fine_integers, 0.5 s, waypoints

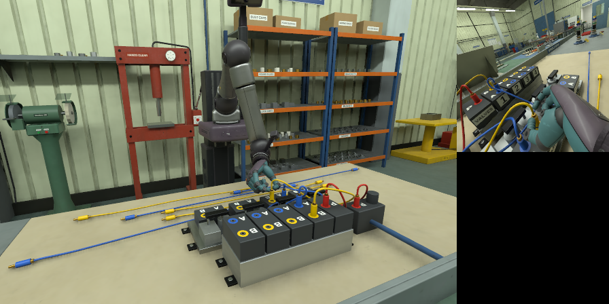R 602 -60 902, 80 17 -57, 28 -95 11, 9, tips 17 30 106, 18 63 108, 7 44 67, -10 42 59, -22 41 53. Base. Camera 1193 -436 1212, -90 35 -25, 37 93 -3
60205,-6040,90247,-27155,-4800,-14357,877,1689,2977,10612,1820,6340,10811,669,4369,6718,-988,4192,5917,-2222,4062,5336,0,0,0

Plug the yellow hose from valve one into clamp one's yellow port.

60278,-6037,90539,-27360,-5133,-14566,729,1691,3231,10611,1810,6083,10811,668,4381,7404,-986,4083,6510,-2153,3983,5825,5,5,1
